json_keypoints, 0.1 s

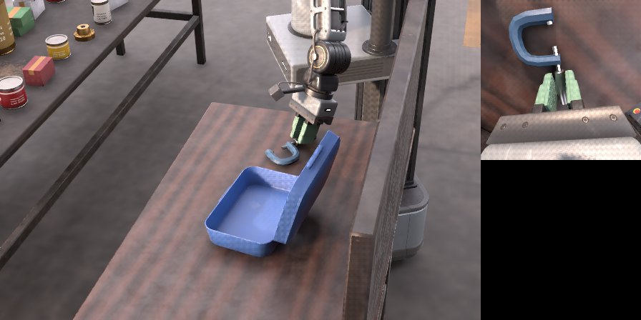R 218 443 21, 34 13 -93, 34 -94 -1, 17. Camera 568 1727 923, -13 -80 -59, -98 19 -4
{"arm": {"points": [177.8, 427.4, 133.3, 212.0, 460.5, 21.6, 224.8, 425.4, 21.4]}}

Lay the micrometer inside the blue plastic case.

{"arm": {"points": [177.4, 427.8, 138.6, 212.8, 457.9, 26.9, 223.4, 429.1, 26.7]}}
